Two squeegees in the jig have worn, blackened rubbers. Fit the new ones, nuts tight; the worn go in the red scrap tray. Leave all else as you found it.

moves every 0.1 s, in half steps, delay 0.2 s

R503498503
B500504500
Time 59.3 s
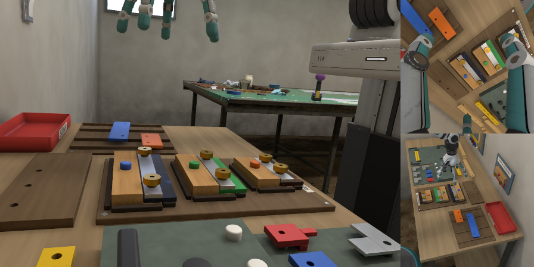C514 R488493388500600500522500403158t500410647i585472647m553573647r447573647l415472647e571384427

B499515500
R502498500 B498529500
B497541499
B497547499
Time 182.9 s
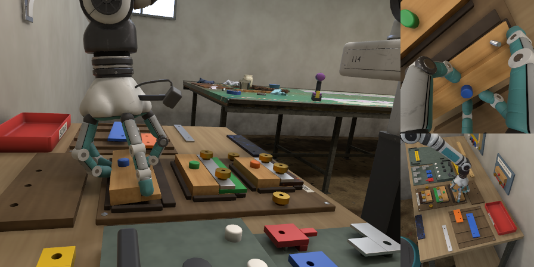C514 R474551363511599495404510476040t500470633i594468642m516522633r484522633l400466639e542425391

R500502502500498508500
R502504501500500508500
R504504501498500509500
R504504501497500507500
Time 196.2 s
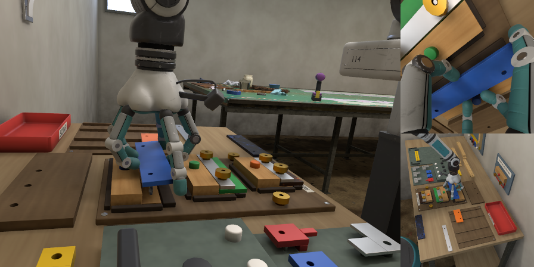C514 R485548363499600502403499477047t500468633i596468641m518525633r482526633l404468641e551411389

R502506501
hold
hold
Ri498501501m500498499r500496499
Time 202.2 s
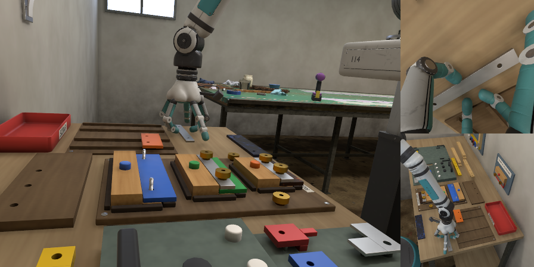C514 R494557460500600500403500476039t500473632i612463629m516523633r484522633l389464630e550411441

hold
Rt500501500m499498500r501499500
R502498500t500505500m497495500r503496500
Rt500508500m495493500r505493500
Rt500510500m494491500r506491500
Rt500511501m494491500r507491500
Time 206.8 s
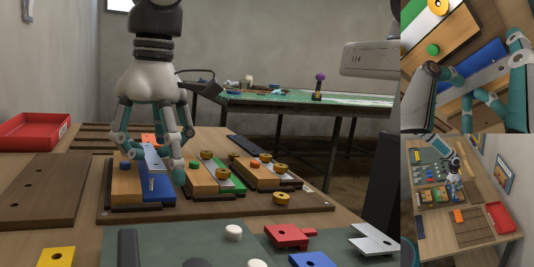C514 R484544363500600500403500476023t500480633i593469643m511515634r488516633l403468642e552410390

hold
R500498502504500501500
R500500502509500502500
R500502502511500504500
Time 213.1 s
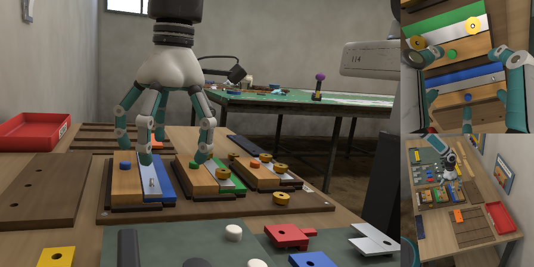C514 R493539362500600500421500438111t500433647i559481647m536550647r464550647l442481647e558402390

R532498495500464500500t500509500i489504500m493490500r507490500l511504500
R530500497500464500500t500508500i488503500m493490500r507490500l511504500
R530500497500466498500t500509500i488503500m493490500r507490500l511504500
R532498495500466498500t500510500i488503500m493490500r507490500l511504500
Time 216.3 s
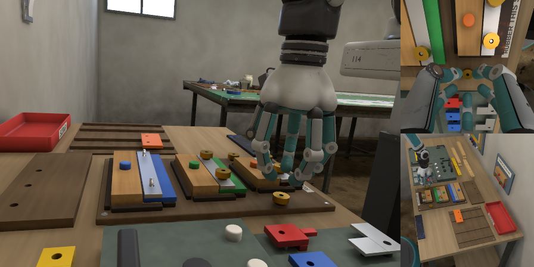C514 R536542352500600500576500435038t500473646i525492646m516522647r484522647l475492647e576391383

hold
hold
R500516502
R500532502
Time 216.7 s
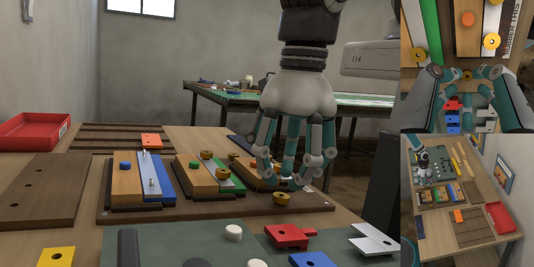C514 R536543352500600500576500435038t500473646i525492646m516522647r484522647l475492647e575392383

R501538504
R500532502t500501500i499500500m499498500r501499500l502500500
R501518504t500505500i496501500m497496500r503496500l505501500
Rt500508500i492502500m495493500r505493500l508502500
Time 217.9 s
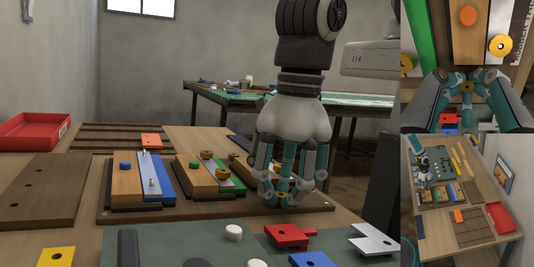C514 R536552352500600500576500435019t500483645i517494646m510514645r489514646l483495646e571397379

R503464503l515504491
R500458502500498500500m491488492
R496458501500494500500
R488464501500488500500
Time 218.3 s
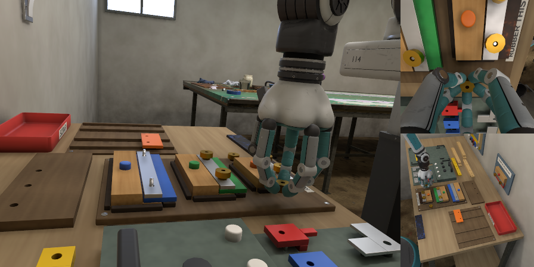C514 R536546353500600500576500435018t500483645i516494646m510514645r489514646l484495646e573394381

R469474497500478500500
R447486494500468500500
R426496491500456500500
R411500490500446500500
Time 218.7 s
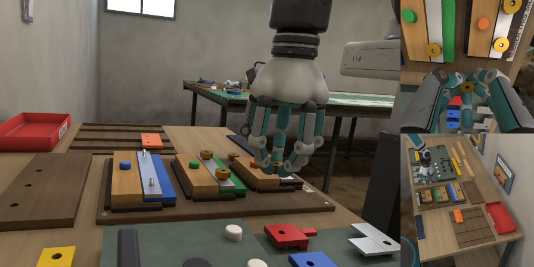C514 R529539351500600500586500449018t500483645i516494646m510514645r489514646l484495646e574391384

R401500489500442500500r511488491l516504491
R398500487500440500500
R405500490500442500500
R416500491500450502500
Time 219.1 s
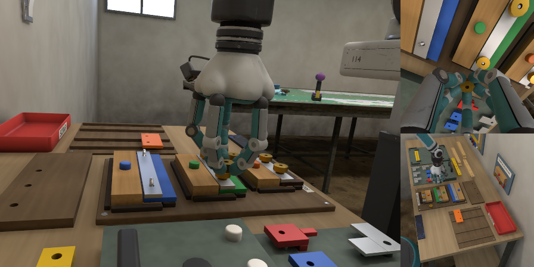C514 R510540349500600500598500483019t500483645i516494646m510514645r489514646l484495646e567397384

R435498493499460502500
R453498495499470502500
R475498498500484502500
hold
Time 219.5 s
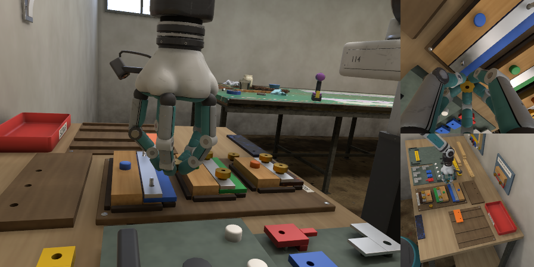C514 R493540347500600500598500520019t500483645i516494646m510514645r489514646l484495646e558407382

hold
hold
R489500507
R480502513
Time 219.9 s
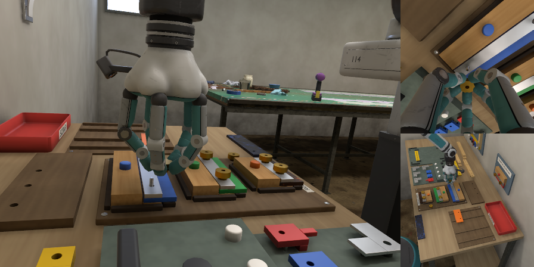C514 R492540347500600501598500522019t500483645i516494646m510514645r489514646l484495646e557408382

R482508512
R490512509
R495510505i484507490r512488491l516503491
R499506502
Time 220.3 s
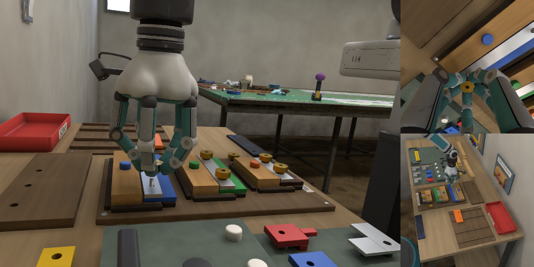C514 R488542348500600501598500522019t500483645i516494646m510514645r489514646l484495646e555410383

R502506501
R502506501
R503506503
R501506504
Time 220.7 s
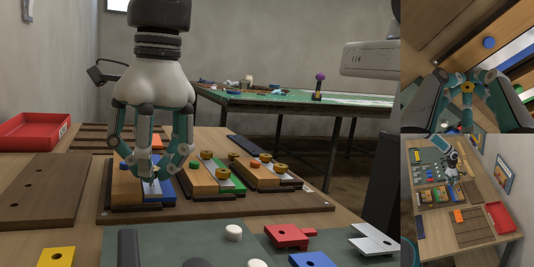C514 R488544348500600501598500522019t500483645i516494646m510514645r490514646l484495646e554411383

R500506502
R500506502
hold
hold
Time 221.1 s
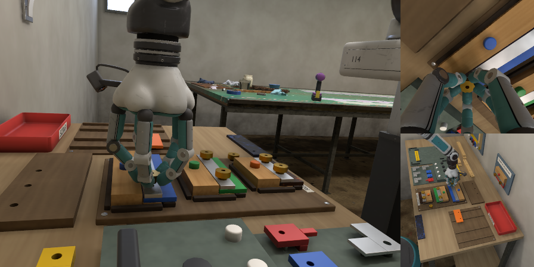C514 R487546348500600501598500522019t500483645i516494646m510514645r490514646l484495646e553413382

hold
R502498501498544500500
R502498501498588500500
R502498501500604500500
R502498501500606500500
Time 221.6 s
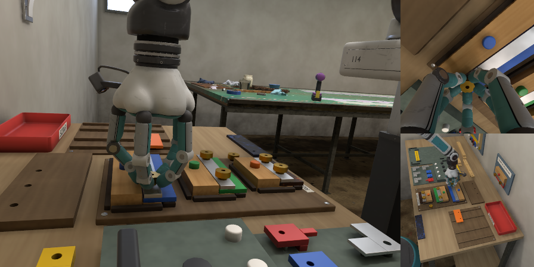C514 R487546348500600500600500500019t500483645i517494646m511514645r490514646l484495646e553413382

R502498501500606500500
R502498501500606500500
R502498501500606500500l516502491
R502498501500606500500
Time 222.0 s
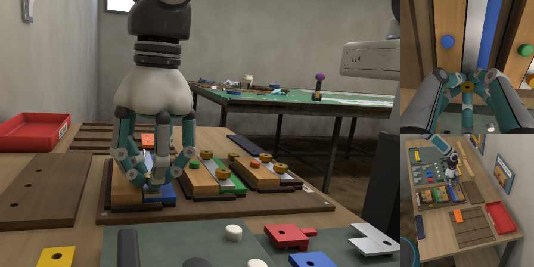C514 R488546348500600500570500429018t500483645i517494646m511514645r490514646l484495646e553413382

R500498502500606500500
R500498502500606500500
R500498502498606500500
R500498502498606500500
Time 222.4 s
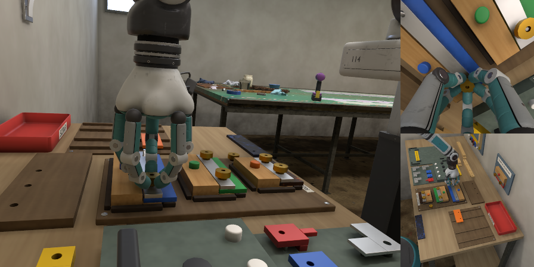C514 R488546348500600501499501400019t500483645i517494646m511514645r490514646l484495646e553413382

R500498502500606500500
R500498502500606500500
R500498502500606500500
R500498502500606500500
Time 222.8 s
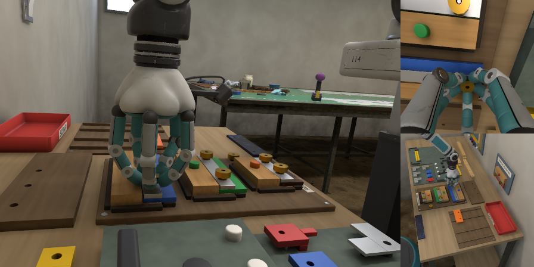C514 R488546348500600500435500424018t500483645i517494646m511514645r490514646l484495646e553413382

R500498502500606500500
R500498502500606500500
R500498502500606500500
R500498502500606502500
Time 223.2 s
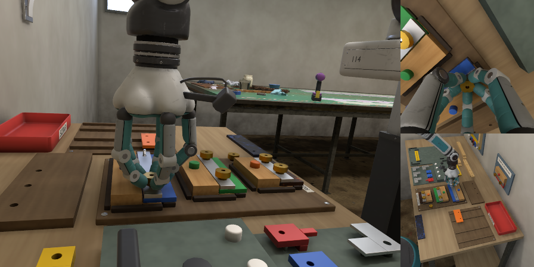C514 R488546348500600500400500492018t500483645i517494646m511513645r490514646l484495646e553413382

R501498504500606502500m491489492r511488491l517501491
R501498504498606500500
R501498504498606500500
R501498504500606500500
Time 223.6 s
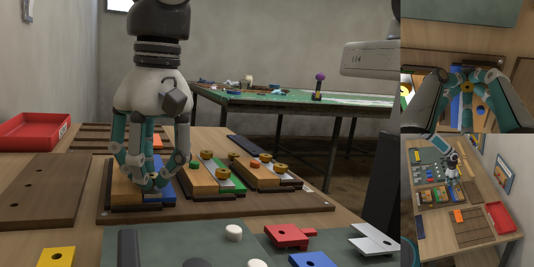C514 R488546348500600500431500573018t500483645i517494646m511514645r490514646l484494646e553413382

R500498502500606500500
R500498502500606500500
R500498502500606500500
R500498502500606500500
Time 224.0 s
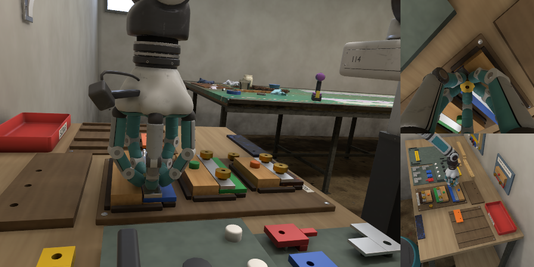C514 R488546348500600500493500600018t500483645i517494646m510514645r490514646l484494646e553413382

R502498501500606500500
R502498501500578500500
R503498503500536500500
hold
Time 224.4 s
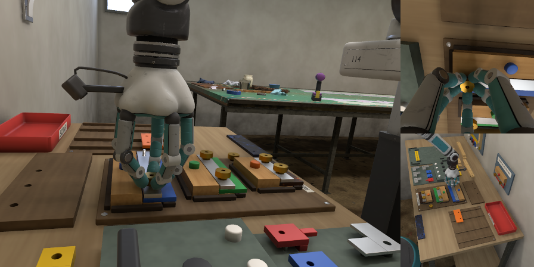C514 R487546348500600500566500575019t500483645i517494646m510514645r490514646l484494646e553413382

hold
hold
hold
R500498502t500507496i488505493m494492495r508492494l512501494
R500498502500498500500t500502499i496502499m498498499r502498499l504500499
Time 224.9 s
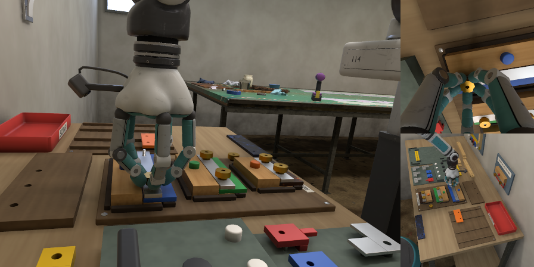C514 R488546348500600500577500563018t500483645i517494646m510514645r490514646l484494646e553413382

Rt500499500i501500500m500501500r500501500l499500500
R500498502500490500500
R502498501500454500500t500499499i501500499m501500499r500500499
R502498501500416500500m501500499r500500499l499499499
R500498502500398500500t500497500i503498500m502502500r499503500l497499500
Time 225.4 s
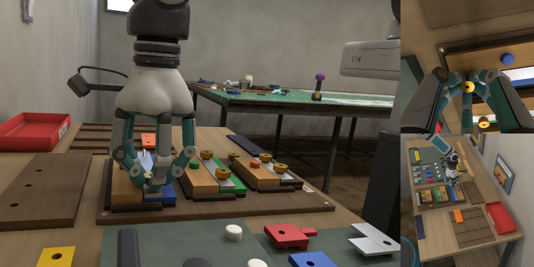C514 R487546348500600500572500569022t500482646i518494646m511516646r488516646l482494646e553413382

R500498502500394500500t500493501i506498500m504505500r497506500l494498500
R502498501500392500500t500493502i506498501m505506501l494498501
R503498503498392500500t500495501m503504501l495499501
R501496504498394500500r498502501
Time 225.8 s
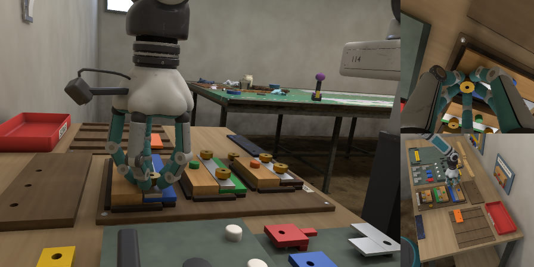C514 R487546348500600500505500600031t500477646i522492646m514519646r487519646l479493646e553413382

R501496504500394500500
R500498502500394500500i501500500
R502498501500394500500
R502498501500392500500
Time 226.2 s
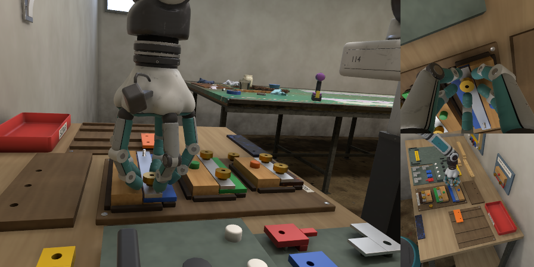C514 R488546348500600500432500573038t500473646i525492646m516522647r484522647l475492647e553413382

R500496502500392500500
R500498502500394500500
R500498502500394500500
R502498501500394500500
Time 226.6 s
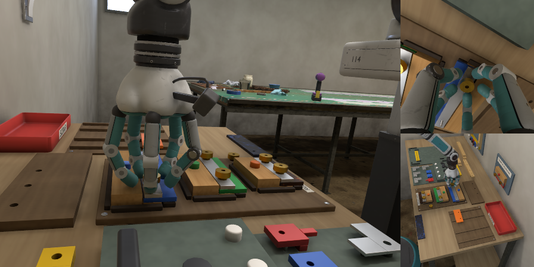C514 R487546348500600500400500502038t500473646i525492646m516522647r484522647l475492647e553413382

R502496501500394500500
R503496503500392500500
R501498504500392500500
R500498502500394500500
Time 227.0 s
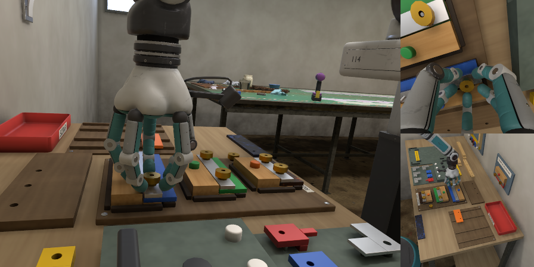C514 R488546348500600500422500438038t500473646i525492646m516522647r484522647l475492647e553413382

R500498502500394500500
R502498501500394500500
R502498501500394500500
R502496501500392500500t500501500i499500500m499499500r501499500l501500500
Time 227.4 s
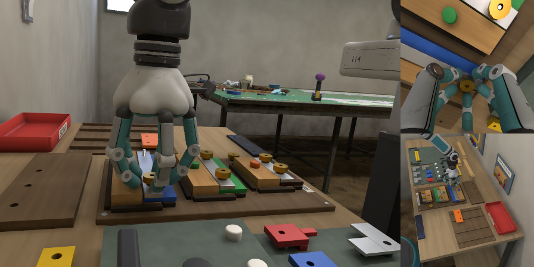C514 R487546348500600500500500400038t500473646i525492646m516522647r484522647l475492647e553413382

R500496502500392500500t500505500i496502500m497496500r503496500l505501500
R501498504500396500500t500508500i493503500m495494500r505493500l508503500
R501498504500430500500t500510500i490503500m495494500l505502500
Rt500505500i495501500r503495500l505502500
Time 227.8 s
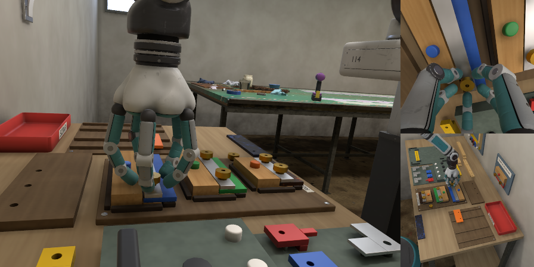C514 R487546348500600500572500430033t500476646i523492647m515520647r486520647l477492647e553413382

R502498501i495501500m497496500r503496500l505501500
R502498501500506500500t500504497i495502496m496494496r504494496l507502496
R502498501500538500500t500509495i488504493m493489493r508489492l512504493
R500498502500578500500t500512493i486505490m491488490r510487490l514505490
